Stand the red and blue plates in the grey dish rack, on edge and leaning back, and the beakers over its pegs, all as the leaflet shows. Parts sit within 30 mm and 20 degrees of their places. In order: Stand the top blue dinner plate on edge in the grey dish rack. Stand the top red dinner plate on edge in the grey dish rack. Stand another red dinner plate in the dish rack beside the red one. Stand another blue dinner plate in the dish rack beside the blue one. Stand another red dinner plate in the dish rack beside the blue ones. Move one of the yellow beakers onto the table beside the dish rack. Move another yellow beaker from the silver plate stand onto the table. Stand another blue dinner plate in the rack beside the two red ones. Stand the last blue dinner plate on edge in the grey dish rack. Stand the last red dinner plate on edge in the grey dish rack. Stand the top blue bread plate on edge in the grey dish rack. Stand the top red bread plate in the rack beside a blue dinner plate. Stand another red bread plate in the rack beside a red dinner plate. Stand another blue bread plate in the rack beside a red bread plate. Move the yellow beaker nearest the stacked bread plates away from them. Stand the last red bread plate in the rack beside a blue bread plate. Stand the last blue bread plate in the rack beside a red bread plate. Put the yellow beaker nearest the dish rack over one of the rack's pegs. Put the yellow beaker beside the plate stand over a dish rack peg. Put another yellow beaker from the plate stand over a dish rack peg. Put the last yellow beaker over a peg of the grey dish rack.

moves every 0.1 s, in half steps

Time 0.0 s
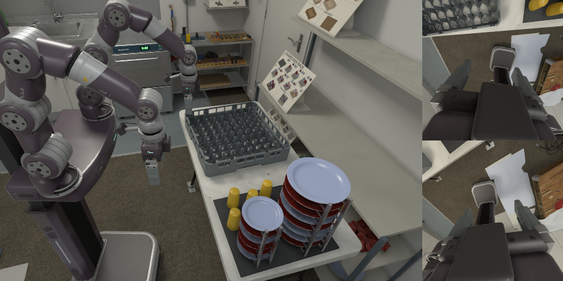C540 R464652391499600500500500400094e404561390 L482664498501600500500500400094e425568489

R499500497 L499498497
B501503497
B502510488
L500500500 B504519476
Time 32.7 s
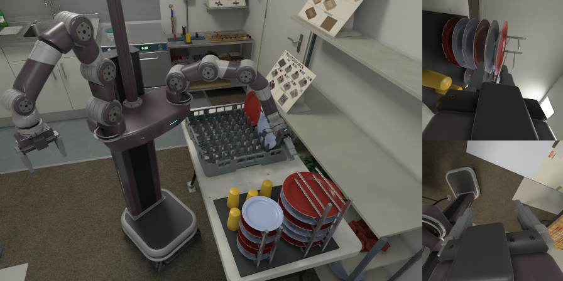C540 R369665409500600500430500428094e397572462 L597707465526527407495405471037e543634525

L490502410485492519500
L495502432488494514500
L497502462493496507500
L497500486
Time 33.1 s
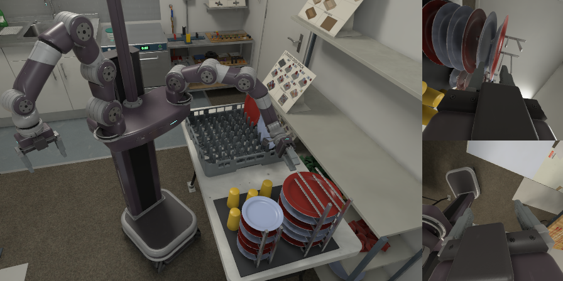C540 R369665409500600500430500428094e397572462 L596707450527522406506402479037e542638516

hold
hold
hold
hold
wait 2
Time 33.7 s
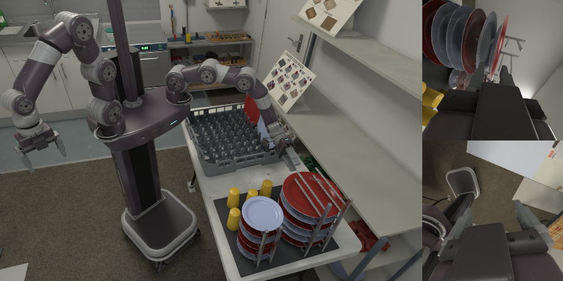C540 R369665409500600500430500428094e397572462 L596707450527522406506402479037e542638516

L497498505
hold
hold
L499498502
hold
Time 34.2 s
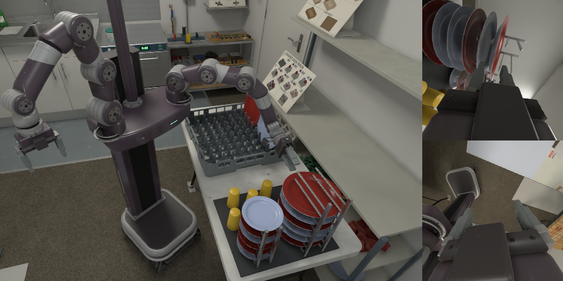C540 R369665409500600500430500428094e397572462 L596707451527522406506402479037e542638516

L498498499500500500489
L501500484
L506504466
L508506459
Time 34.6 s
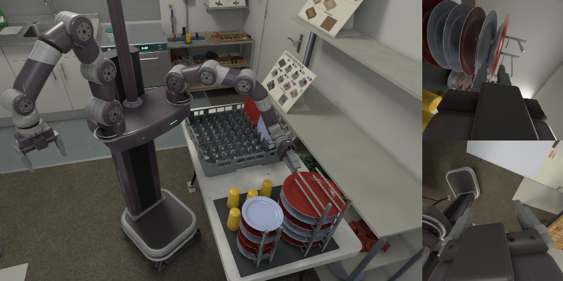C540 R369665409500600500430500428094e397572462 L597708446527522406506402479026e541640514

L509506465
L506504473
L504502479
L501500488
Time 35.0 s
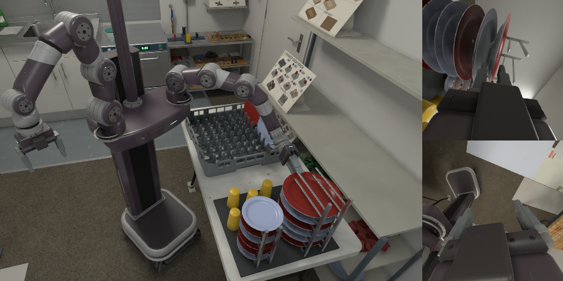C540 R369665409500600500430500428094e397572462 L599710440527522406506402479026e541644510

L499500497
hold
L499498502500500500474
hold
hold
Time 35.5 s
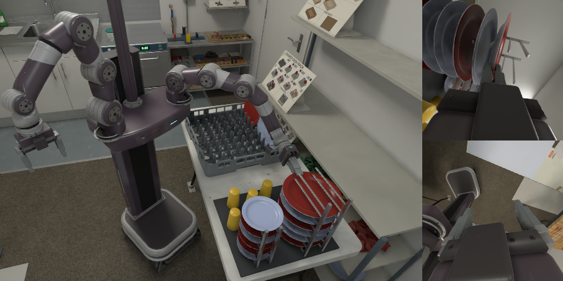C540 R369665409500600500430500428094e397572462 L599710440527522406506402479009e541644510

hold
hold
hold
L490490515497502501500
L480484534496506499500
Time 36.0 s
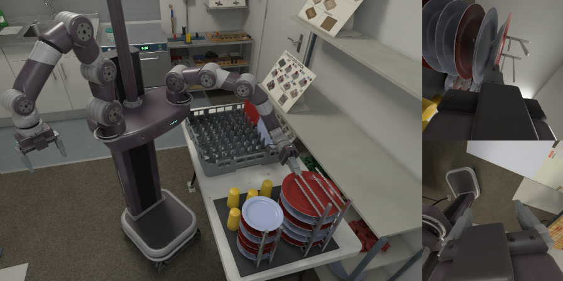C540 R369665409500600500430500428094e397572462 L598709442526521406506402479003e541643510

L470484557494510498500
L459488576497516498500
L454492592498524499500
L450494604498530499500
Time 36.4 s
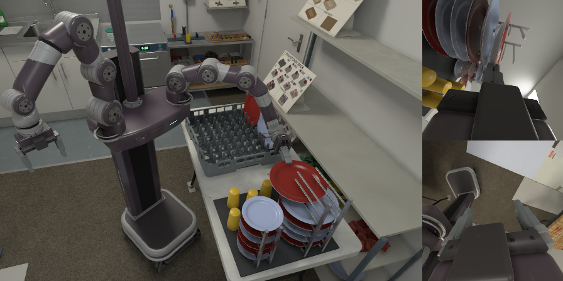C540 R369665409500600500430500428094e397572462 L589708458513520403503402480003e543639520

L450498608497532501500
L451498609497534501500
L454496609499534497500
L460496610502530494500
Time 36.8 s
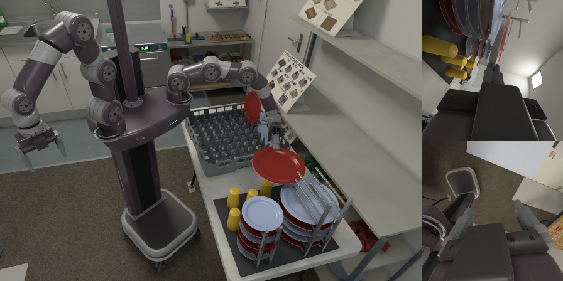C540 R369665409500600500430500428094e397572462 L580708481489521403497402479003e544640536

L468494610506522487500
L473494614510514481500
L479488615515508474500
L481484619514508471500
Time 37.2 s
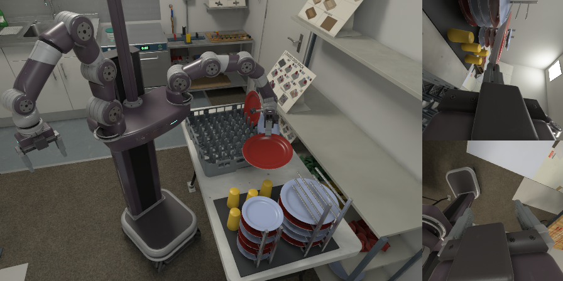C540 R369665410500600500430500428094e397572462 L575707504484532407480406471003e542635549

L485482617515508469500
L486480618518508469500
L487478617518508469500
L489476615518508469500
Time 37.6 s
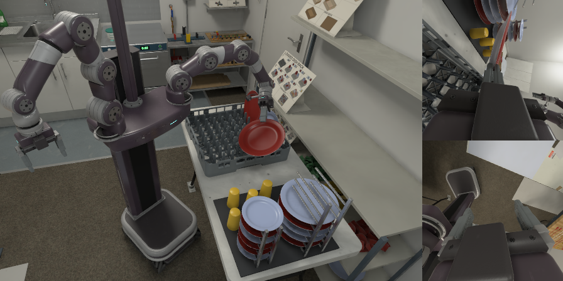C540 R369665410500600500430500428094e397572462 L573704526487546412461416462003e536626562

L489474615519508467500
L487472614521508468500
L484470614521508468500
L484470614521508468500
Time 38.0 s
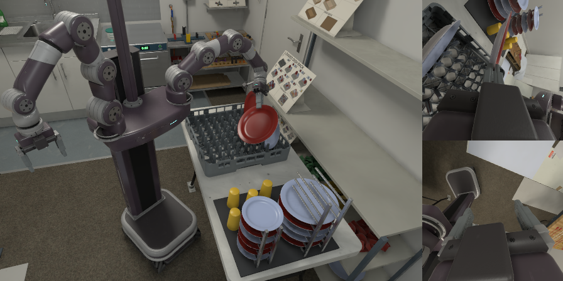C540 R369665410500600500430500428094e397572462 L570698553496562422439436452003e528617571

L484470614521508468500
L484470614521508468500
L481468615523508469500
L480466617524508468500
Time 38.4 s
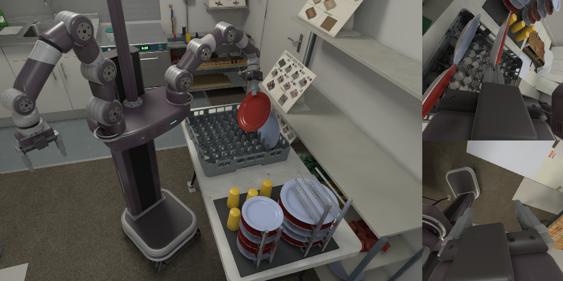C540 R369665410500600500430500428094e397572462 L566692577507574433425460448003e520611579

L478466613522508467500
L477470610522508467500
L474474608522510467500
L472480607521510468500
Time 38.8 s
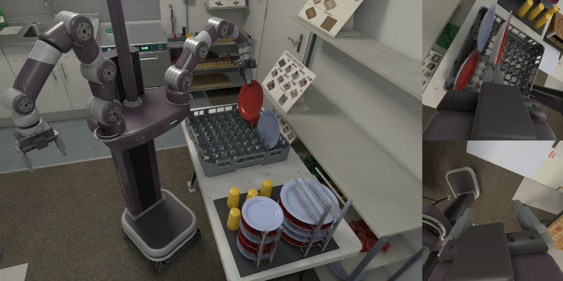C540 R369665410500600500430500428094e397572462 L561687600521580444415487449003e511607585

L471496598519512467500
L471516587518514469500
L478536562512514474500
L487546537508510481500
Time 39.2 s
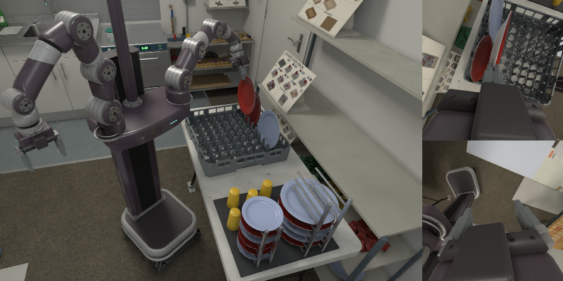C540 R369665410500600500430500428094e397572462 L556692616532580450410509457003e504611593

L496534514504506491500
L499512502
hold
hold
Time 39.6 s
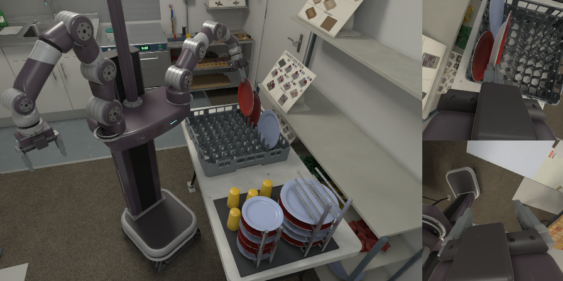C540 R369665410500600500430500428094e397572461 L556695617533580451410512459003e504614595

hold
hold
hold
hold
L499496494
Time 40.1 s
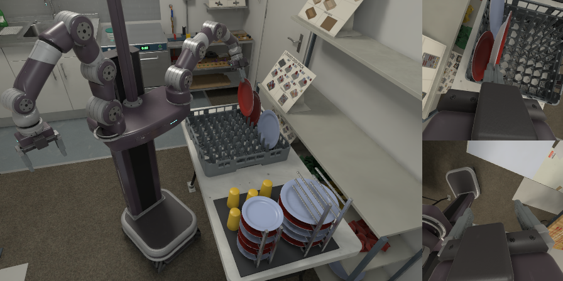C540 R369665410500600500430500428094e397572462 L556695617533580450410512459003e504615595

L500496493
L501496496498500499500
hold
hold
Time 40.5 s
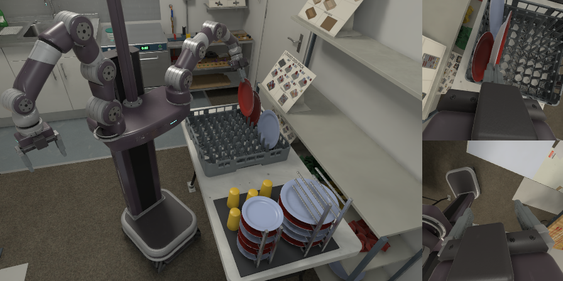C540 R369665410500600500430500428094e397572462 L556695617533580450410512459003e504615595

hold
L501524498
L504554498500498500500
L506572499499498502500
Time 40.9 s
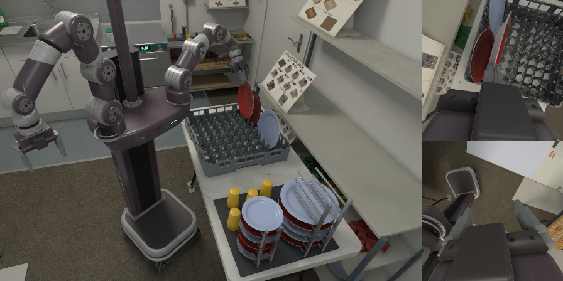C540 R369665410500600500430500428094e397572462 L557701617534580450410512458003e505618596

L506570502499498504500
L506564502498500506500
L506554499498500506500
L506538499498500506500
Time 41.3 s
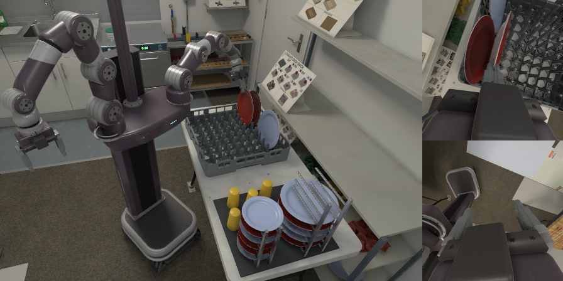C540 R369665410500600500430500428094e397572461 L558715617530581450410508458003e508629599

L506526499499500504520
L503514499501500503500
L499504497
hold
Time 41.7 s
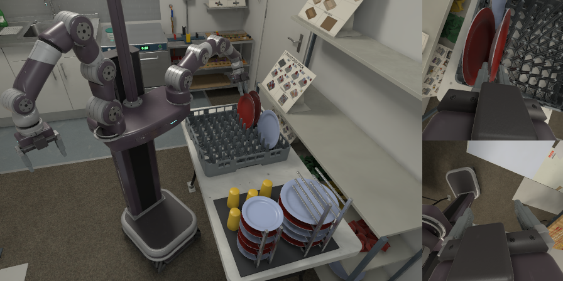C540 R369665410500600500430500428094e397572461 L559719618528582450409505458023e510633599

hold
hold
hold
L499494502
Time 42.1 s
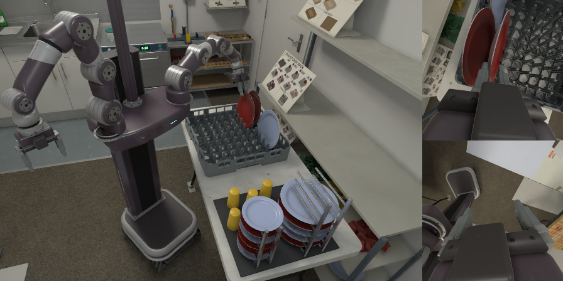C540 R369665410500600500430500428094e397572462 L559719618528582450409505458023e510633599

L491474513
L488450521498498499500
L512430508491490496500
L543426483482482495500
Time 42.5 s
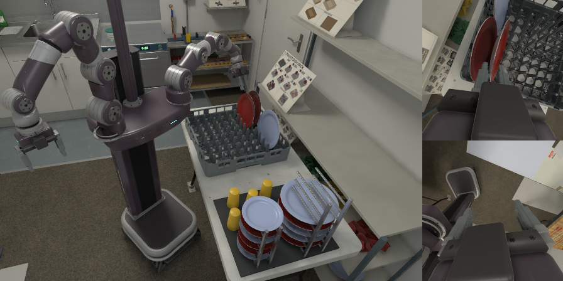C540 R369665410500600500430500428094e397572461 L560708620532579448412505453023e508630600

L569442454476480496500
L584460435478482497503
L588478422479486498500
L587488416478488500500
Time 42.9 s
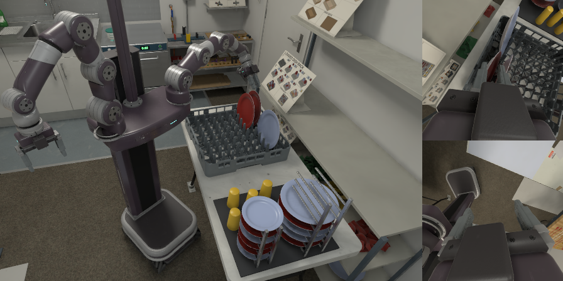C540 R369665410500600500430500428094e397572462 L575701609539571442417499444026e514628595

L583498411477488502500
L576502411479488503500
L571506403479490506500
L566506400481490507500
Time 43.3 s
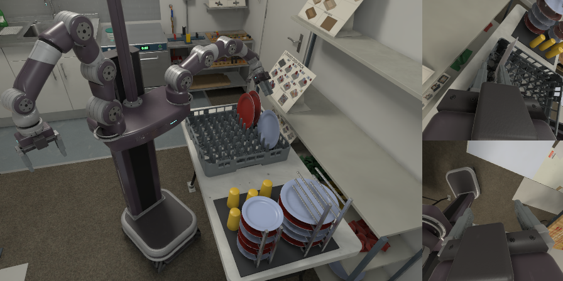C540 R369665410500600500430500428094e397572461 L593702589542562434423486438026e522631588

L560508398481490507503
L556510398480490508504
L549512393481490511500
L543512392480490513500
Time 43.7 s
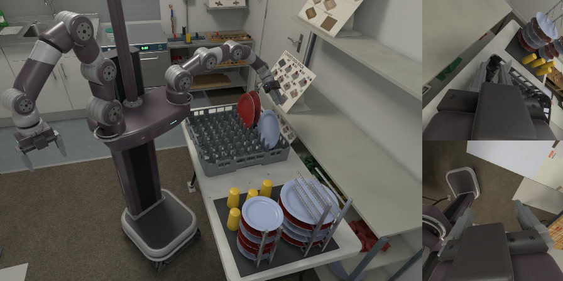C540 R369665410500600500430500428094e397572462 L604704568542556429428472436030e530633579

L536512387478492514500
L530514386480492516503
L522514383479492517500
L515510383481492518500
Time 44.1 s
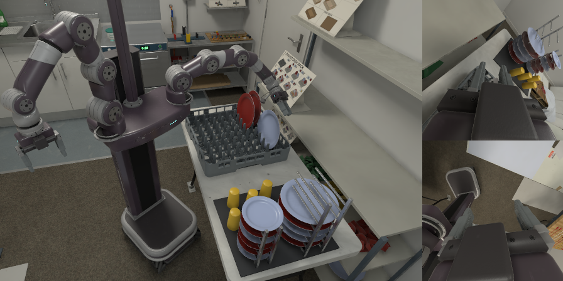C540 R369665410500600500430500428094e397572462 L611707545540550423436455438033e537635569

L508508383478494522500
L502508381477494523503
L493510380478494526500
L488508381478494526500
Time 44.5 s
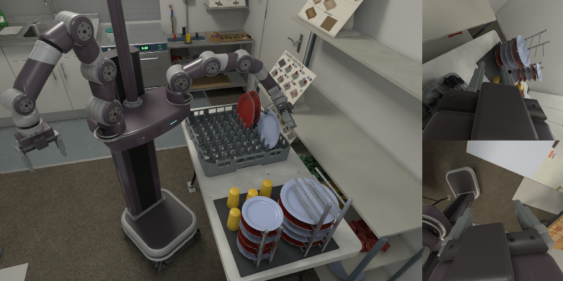C540 R369665410500600500430500428094e397572462 L611709520535544418449436443036e541636557

L479510383478496526500
L474512384478496529500
L469514384477496531500
L466514389477496531500
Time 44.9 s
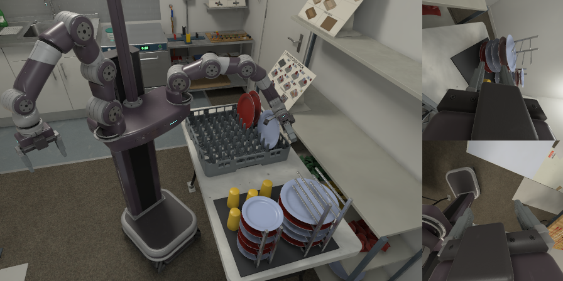C540 R369665410500600500430500428094e397572462 L607711497530538412465419453036e543637545

L461516388477496531500
L461516388477494531500
L461516388478494529500
L466514391480494527500
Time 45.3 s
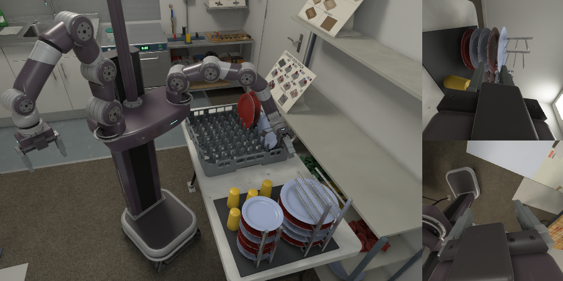C540 R369665409500600500430500428094e397572462 L601714476526530408483408465036e544641532

L471516392480492527500
L476514395481492526500
L485512411486492522500
L492508430489494517500
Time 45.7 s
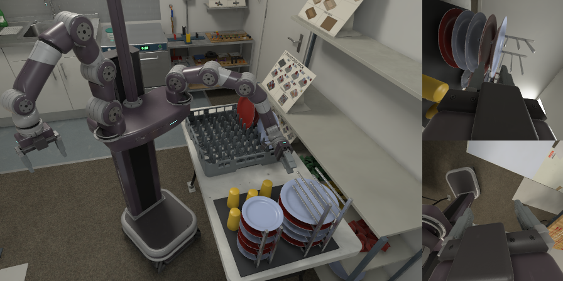C540 R369665409500600500430500428094e397572462 L596717455526523406502403476036e543646519

L495504461493496510500
L496502488
hold
L499498502
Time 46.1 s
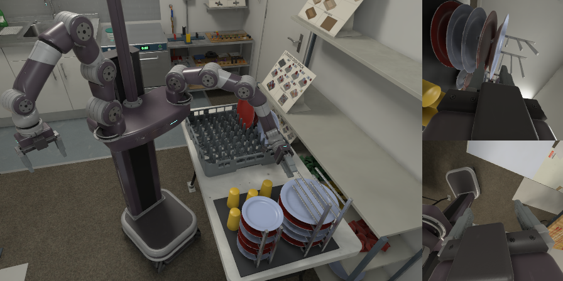C540 R369665409500600500430500428094e397572462 L596718450527522406507402479036e542648516

hold
hold
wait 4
L498498503
L497498505
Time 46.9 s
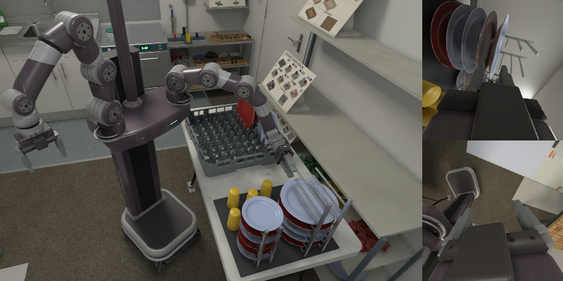C540 R369665409500600500430500428094e397572462 L596718450527522406507402479036e542648516

hold
hold
hold
L502502482499500497491
L506506466
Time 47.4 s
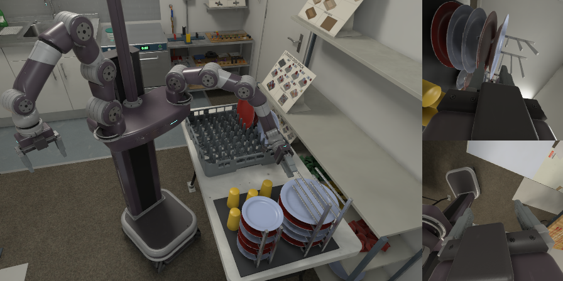C540 R369665409500600500430500428094e397572462 L596718450527522406506402479036e542649515

L507506461
L507506468
L506504473500498500500
L503502481
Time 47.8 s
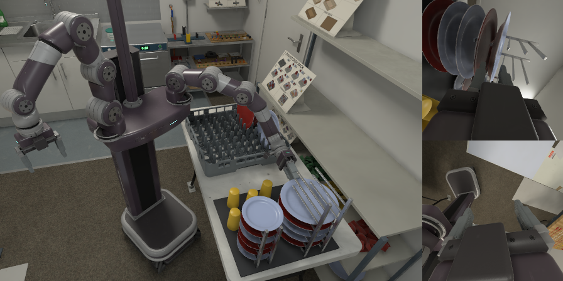C540 R369665409500600500430500428094e397572462 L598720442527521406506402479027e541653511

L502500489
L499498497
hold
L497498501500500500473
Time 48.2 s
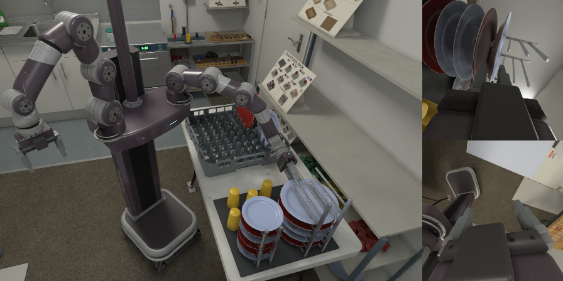C540 R369665409500600500430500428094e397572462 L598720440528521406506402479027e541654510

hold
hold
hold
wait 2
L493490517498500499500
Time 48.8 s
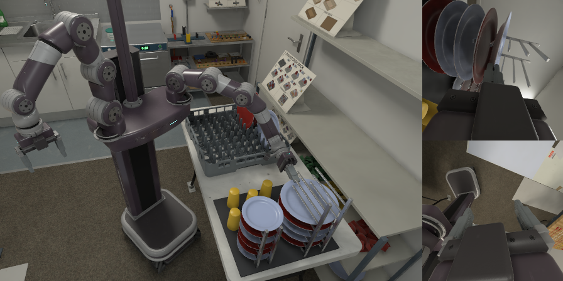C540 R369665409500600500430500428094e397572462 L598720441528522406506402479003e541654510

L488484536496500499500
L483484558494500498500
L478488577
L471494594
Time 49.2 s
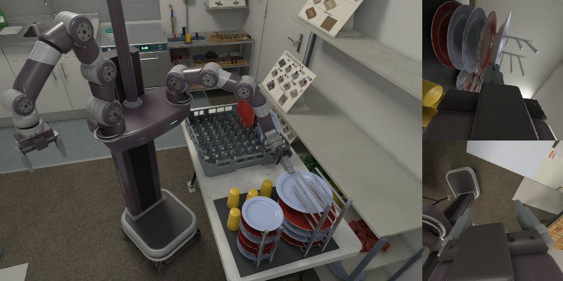C540 R369665409500600500430500428094e397572462 L595718454528520406505402481003e542649516

L469496604
L467496608
L466496609
Re502500501 L467496608e508486578
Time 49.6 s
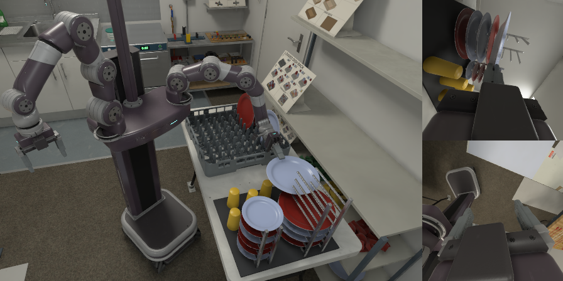C540 R369665409500600500430500428094e397572462 L589718473528520406505402481003e543644531

L467496608501502498500
L470494607508506491500
L470490603518512483500
L473482595524516478500
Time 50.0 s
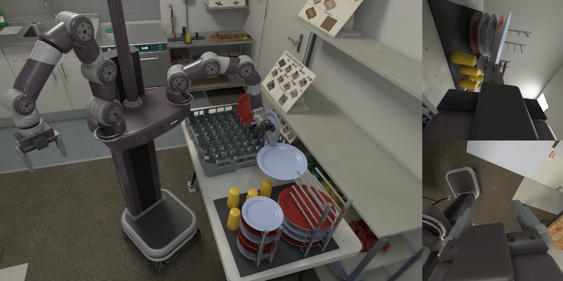C540 R369665410500600500430500428094e397572462 L583718495525525406498404474003e543639547

L477478581524516478500
L482474570523516477500
L484472564525516476500
L486468560525518476500
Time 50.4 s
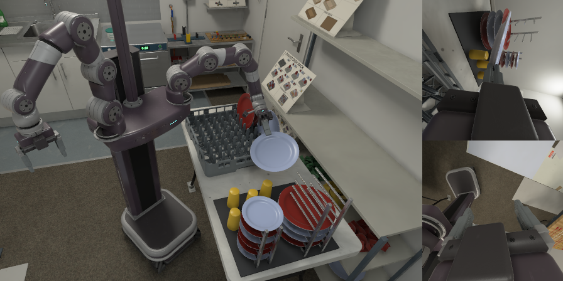C540 R369665410500600500430500428094e397572462 L579712512519541411477414455003e538628556

L487468556525518476500
L488468554525518476500
L489468553525518476500
L489466553524518478500
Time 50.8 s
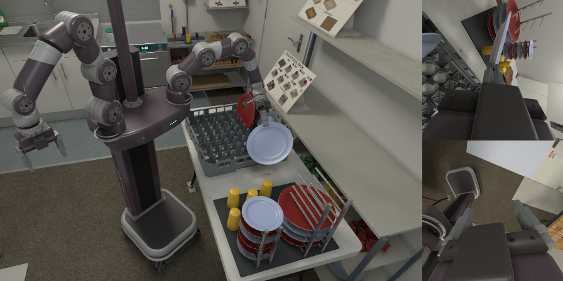C540 R369665410500600500430500428094e397572462 L576706524515555418457429444003e533617559

L489466553524518478500
L491466554525518476500
L491464554525518476500
L491464554524518478500
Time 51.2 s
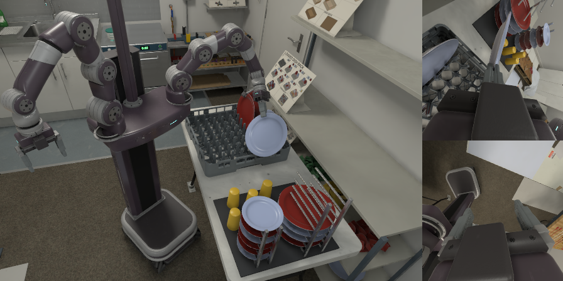C540 R369665410500600500430500428094e397572462 L575700535515568428440449439003e527607561

L491466554524518478500
L493466553524518475500
L493464553524516475500
L495464552524518475500
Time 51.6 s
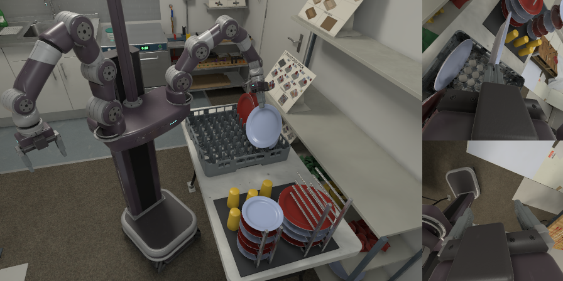C540 R369665410500600500430500428094e397572462 L573693546519577439425471440003e520599561

L496466553522518474500
L498468549520518473500
L500474548519518472500
L500490543516520472500
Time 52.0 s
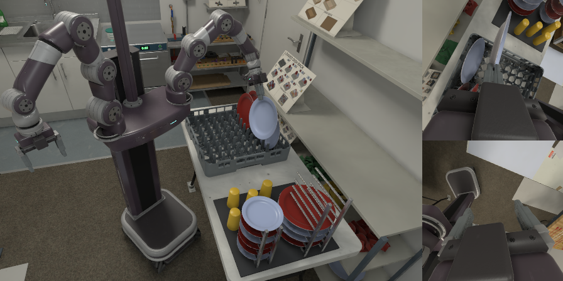C540 R369665410500600500430500428094e397572462 L573688555526581447416493447003e514593562

L501508539513518473500
L501528527510516478500
L500540514508512484500
L499530504504506491500
